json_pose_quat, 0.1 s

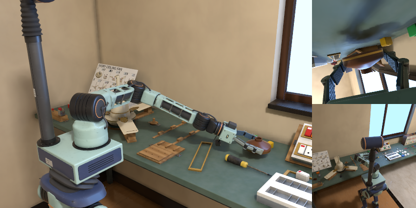R 635 -421 56, 47 -81 -36, 87 50 0, 110. Base. Camera -609 -947 689, 70 65 -31, 67 -74 -3
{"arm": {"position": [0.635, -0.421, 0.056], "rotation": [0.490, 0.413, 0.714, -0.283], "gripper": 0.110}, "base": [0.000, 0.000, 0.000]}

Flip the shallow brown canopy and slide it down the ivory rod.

{"arm": {"position": [0.635, -0.421, 0.067], "rotation": [0.491, 0.413, 0.713, -0.283], "gripper": 0.106}}
